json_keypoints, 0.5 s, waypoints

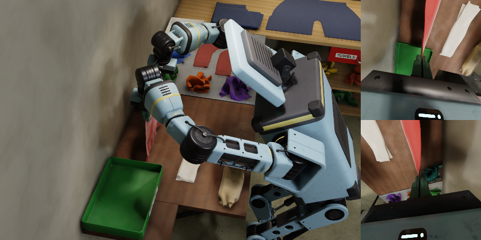R 601 -108 268, 7 -14 -99, 100 1 7, 2. L 603 125 268, 7 -8 -99, -100 0 -7, 2. Base. Camera 260 1348 1387, 13 -74 -67, -98 -20 3
{"right": {"points": [592.2, -91.1, 386.6, 590.2, -107.9, 267.3, 612.1, -107.8, 268.9]}, "left": {"points": [594.6, 134.8, 387.8, 592.6, 125.4, 267.7, 614.4, 125.5, 269.3]}, "base": [0.0, 0.0, 0.000]}

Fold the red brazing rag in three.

{"right": {"points": [583.7, -96.6, 356.2, 581.5, -113.1, 236.9, 601.5, -113.1, 238.2]}, "left": {"points": [586.5, 133.9, 356.7, 584.3, 123.9, 236.7, 604.2, 124.0, 238.0]}}
